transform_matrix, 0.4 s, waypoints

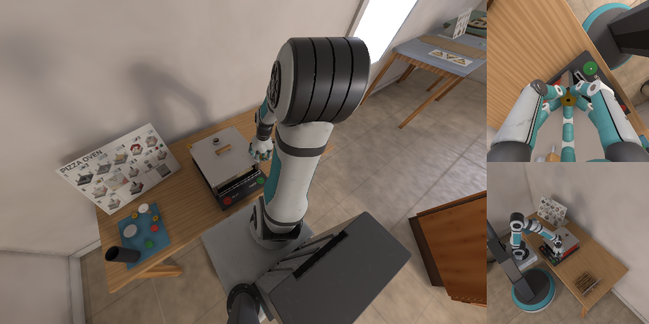R 367 -182 178, 0 0 -100, 4 100 0, 21, tips 0 -18 144, 18 -6 145, 12 16 145, -10 15 145, -17 -6 144. Base. Camera 2 148 845, 47 -30 -83, -53 -85 0
matrix: -0.999 0.042 -0.001 0.367 0.042 0.999 -0.002 -0.182 0.001 -0.002 -1.000 0.178; gripper: 0.021; thumb: 0.000 -0.018 0.144; index: 0.018 -0.006 0.145; middle: 0.012 0.016 0.145; ring: -0.010 0.015 0.145; little: -0.017 -0.006 0.144
base: 0.000 0.000 0.000

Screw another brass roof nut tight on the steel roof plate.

matrix: -0.617 0.787 -0.002 0.368 0.787 0.617 -0.005 -0.181 -0.003 -0.004 -1.000 0.179; gripper: 0.006; thumb: 0.000 -0.008 0.139; index: 0.002 -0.001 0.134; middle: 0.000 0.001 0.134; ring: 0.001 0.000 0.134; little: -0.002 -0.001 0.135
